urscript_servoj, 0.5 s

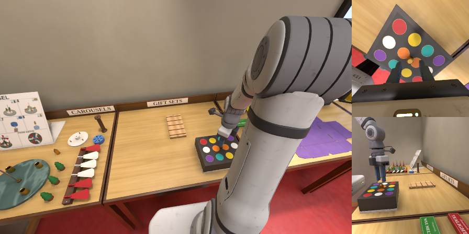R joints 23 12 131 -1 38 -68, 400 -146 129, -1 -1 -100, 72 -70 0, 42. Torso joints 489. Base. Camera 5 139 705, 71 -10 -69, -14 -99 0
servoj([0.3991, 0.2008, 2.2910, -0.0217, 0.6546, -1.1822])
rq_move(158)
set_torso([0.489])
set_base([0.000, 0.000, 0.0000])

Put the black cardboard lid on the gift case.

servoj([0.3987, 0.0811, 2.2184, -0.0178, 0.8490, -1.1875])
rq_move(116)
set_base([0.000, 0.000, -0.0005])
